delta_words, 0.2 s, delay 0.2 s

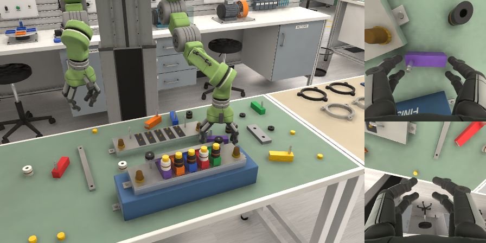R -348 512 967, -14 97 17, -78 -1 -63, 30, tips 18 -23 146, 18 23 147, -18 23 146, -18 -23 146. L 131 657 945, 0 100 0, 100 0 -2, 94, tips 18 54 146, 18 -55 147, -18 -55 147, -18 54 147. Base. Camera 680, 0 52 85, 100 0 0

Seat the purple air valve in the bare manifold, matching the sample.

R tipaway 0 open 1t500501500i500500500m500500500r500500500 L right 0 close 19t500493500i500513500m500500500r500500500 B500500500
